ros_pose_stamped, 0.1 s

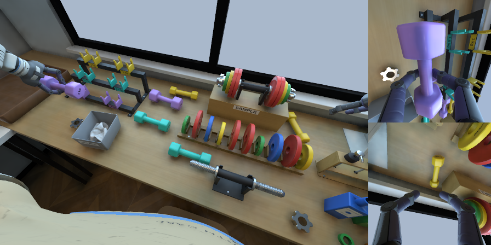R 603 -391 199, 38 14 -91, -34 94 0, 41, tips 0 -29 146, 0 29 147. L 447 701 165, 50 -1 -87, 87 0 50, 13, tips 0 10 142, 0 -20 149. Base. Head 18 52. Camera 95 30 597, 58 18 -79, 30 -95 0
right_pose: {position: {x: 0.6032, y: -0.3906, z: 0.1989}, orientation: {x: -0.171, y: 0.963, z: 0.034, w: 0.205}}
right_gripper: {position: 0.0413}
right_thumb: {thumb_x: 0.0000, thumb_y: -0.0292, thumb_z: 0.1457}
right_index: {index_x: 0.0000, index_y: 0.0286, index_z: 0.1466}
left_pose: {position: {x: 0.4467, y: 0.7011, z: 0.1652}, orientation: {x: 0.683, y: 0.684, z: 0.179, w: 0.185}}
left_gripper: {position: 0.0132}
left_thumb: {thumb_x: 0.0000, thumb_y: 0.0095, thumb_z: 0.1422}
left_index: {index_x: 0.0000, index_y: -0.0203, index_z: 0.1486}
base: {forward: 0.0000, left: 0.0000, turn_left: 0.000}
head: {pan: 0.308, tilt: 0.903}

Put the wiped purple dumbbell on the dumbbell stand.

right_pose: {position: {x: 0.6013, y: -0.3936, z: 0.1992}, orientation: {x: -0.170, y: 0.963, z: 0.035, w: 0.206}}
right_gripper: {position: 0.0420}
right_thumb: {thumb_x: 0.0000, thumb_y: -0.0298, thumb_z: 0.1461}
right_index: {index_x: 0.0000, index_y: 0.0290, index_z: 0.1467}
left_pose: {position: {x: 0.4444, y: 0.6985, z: 0.1729}, orientation: {x: 0.683, y: 0.684, z: 0.178, w: 0.185}}
left_gripper: {position: 0.0000}
left_thumb: {thumb_x: 0.0000, thumb_y: -0.0130, thumb_z: 0.1281}
left_index: {index_x: 0.0000, index_y: 0.0282, index_z: 0.1159}
base: {forward: 0.0326, left: 0.0361, turn_left: -0.020}
